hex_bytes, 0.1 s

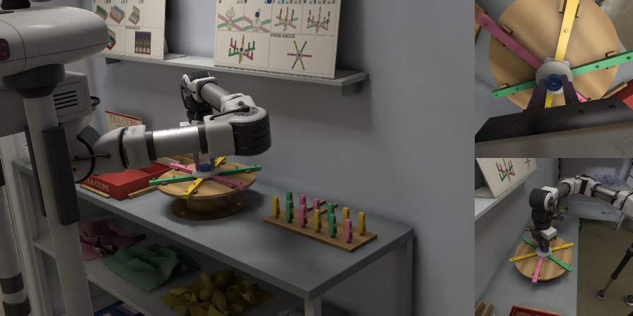R -125 525 1577, 1 100 1, -99 1 -14, 29. Base. Camera 642, -2 31 95, 100 7 0

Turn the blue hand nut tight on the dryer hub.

800800800800800800FFC800800800
